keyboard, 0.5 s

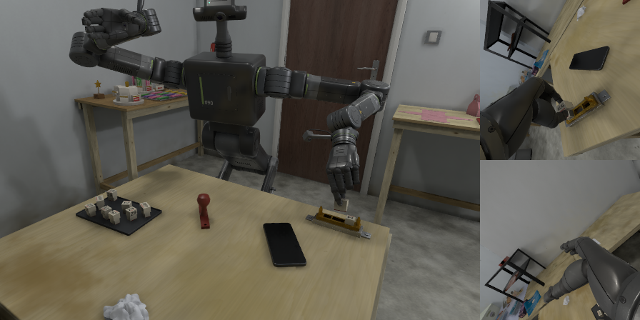R -314 -47 815, 38 13 -92, -92 -3 -39, 96, tips 15 -12 123, 21 106 124, 4 106 125, -13 107 122, -28 104 102. L 269 359 671, 20 94 -29, 50 16 85, 6, tips 16 -32 124, 16 -61 125, 7 -45 63, -10 -43 56, -22 -41 51. Camera 439, 1 36 93, 100 -3 0

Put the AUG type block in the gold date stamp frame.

L> f13 w2 k1 e1 x6
